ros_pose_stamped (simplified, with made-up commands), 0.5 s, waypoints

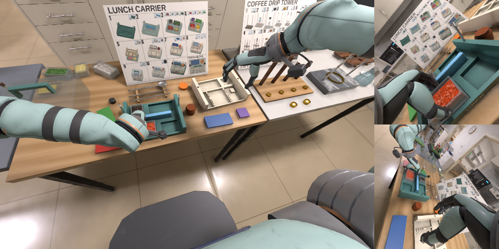R 451 -281 212, 0 0 -100, 67 74 0, 56, tips 12 5 105, 18 73 106, 3 73 105. L 460 33 48, 8 0 -100, -100 2 -8, 47, tips 12 -7 104, 18 -66 105, 3 -67 105. Base. Camera 181 -24 508, 47 -19 -86, -28 -96 6
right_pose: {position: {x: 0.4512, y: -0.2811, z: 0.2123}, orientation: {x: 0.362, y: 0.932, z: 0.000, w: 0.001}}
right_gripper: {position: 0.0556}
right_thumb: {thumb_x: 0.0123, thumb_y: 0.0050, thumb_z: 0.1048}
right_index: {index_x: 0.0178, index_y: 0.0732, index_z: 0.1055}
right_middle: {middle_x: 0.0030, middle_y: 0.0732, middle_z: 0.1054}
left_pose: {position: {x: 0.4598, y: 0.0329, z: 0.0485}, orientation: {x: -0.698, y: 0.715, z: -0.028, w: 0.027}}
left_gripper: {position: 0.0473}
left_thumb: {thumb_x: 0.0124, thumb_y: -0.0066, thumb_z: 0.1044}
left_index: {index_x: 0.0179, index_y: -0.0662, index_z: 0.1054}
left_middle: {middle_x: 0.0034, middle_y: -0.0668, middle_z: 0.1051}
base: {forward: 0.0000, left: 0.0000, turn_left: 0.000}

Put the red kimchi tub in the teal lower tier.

right_pose: {position: {x: 0.4513, y: -0.2810, z: 0.2123}, orientation: {x: 0.362, y: 0.932, z: -0.001, w: 0.001}}
right_gripper: {position: 0.0554}
right_thumb: {thumb_x: 0.0122, thumb_y: 0.0052, thumb_z: 0.1047}
right_index: {index_x: 0.0170, index_y: 0.0734, index_z: 0.1055}
right_middle: {middle_x: 0.0031, middle_y: 0.0733, middle_z: 0.1054}
left_pose: {position: {x: 0.4594, y: 0.0324, z: 0.0361}, orientation: {x: -0.698, y: 0.715, z: -0.029, w: 0.027}}
left_gripper: {position: 0.0325}
left_thumb: {thumb_x: 0.0137, thumb_y: -0.0215, thumb_z: 0.1034}
left_index: {index_x: 0.0177, index_y: -0.0569, index_z: 0.1043}
left_middle: {middle_x: 0.0034, middle_y: -0.0615, middle_z: 0.1041}
base: {forward: -0.0001, left: 0.0000, turn_left: 0.000}
